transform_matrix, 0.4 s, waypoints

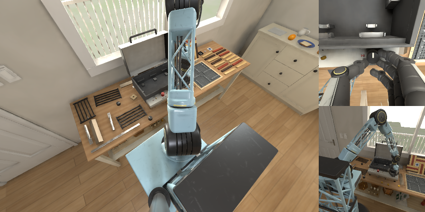R 462 -454 137, -2 -5 -100, -12 -99 6, 19, tips 0 -20 174, 30 23 178, 0 22 178, -30 6 172. Base. Camera -5 161 954, 42 -32 -85, -60 -80 0
matrix: 0.992 -0.123 -0.017 0.462 -0.123 -0.991 -0.054 -0.454 -0.010 0.056 -0.998 0.137; gripper: 0.019; thumb: 0.000 -0.020 0.174; index: 0.030 0.023 0.178; middle: 0.000 0.022 0.178; ring: -0.030 0.006 0.172
base: 0.000 0.000 0.000

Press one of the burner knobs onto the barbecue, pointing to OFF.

matrix: 0.992 -0.122 -0.017 0.463 -0.123 -0.991 -0.052 -0.454 -0.010 0.054 -0.998 0.137; gripper: 0.026; thumb: 0.000 -0.024 0.174; index: 0.030 0.028 0.179; middle: 0.000 0.027 0.179; ring: -0.030 0.010 0.173
